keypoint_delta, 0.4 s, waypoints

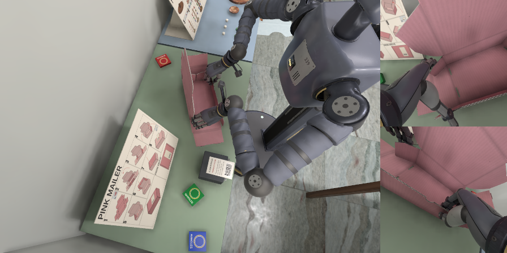R 126 919 643, 0 100 0, -99 0 -16, 0, tips 16 41 122, 21 53 124, 4 55 124, -12 56 122, -27 55 109. L 101 911 441, 13 94 31, 94 -21 26, 96, tips 15 36 106, 20 -131 106, 3 -131 108, -13 -131 104, -30 -123 86. Base. Camera 973, 1 92 39, 100 -1 0

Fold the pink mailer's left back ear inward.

R500502500499500500499500500t503521491i498485493m500496498r500499500l500499500 L504502503493505499492498495t500500500i502502502m500500500r500501501l500499498 B500500500
